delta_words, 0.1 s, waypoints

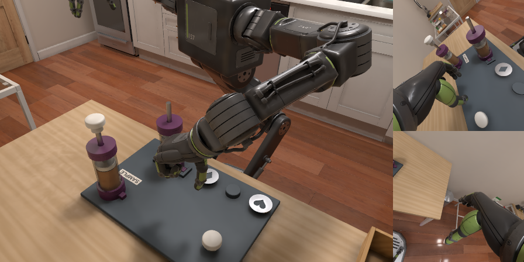R -318 291 1007, 0 100 0, -80 1 -60, 96, tips 15 -12 123, 21 106 124, 4 106 125, -13 107 122, -28 104 102. L -27 461 446, -1 100 0, 83 1 -56, 53, tips 15 -13 124, 24 -81 126, 6 -81 125, -10 -40 66, -22 -39 60. Base. Camera 615, 0 61 79, 100 0 0

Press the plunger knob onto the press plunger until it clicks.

R left 1 down 1 tipaway 0 L right 50 down 50 near 60 ccw 17 open 1t500501500i500500500m500500500r500500500l501500500 B500500500
